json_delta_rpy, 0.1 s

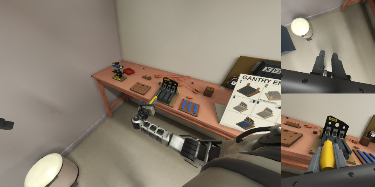R 517 -312 71, 56 -83 0, -72 -48 50, 25. L 387 250 311, 38 -1 -93, 0 -100 0, 18. Base. Camera 118 -34 537, 70 -31 -64, -41 -91 0

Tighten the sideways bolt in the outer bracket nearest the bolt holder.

{"right": {"position": {"x": -0.1, "y": -0.4, "z": -0.4}, "rotation": {"roll": -7.0, "pitch": 9.9, "yaw": -0.7}, "grip": 0.14}}
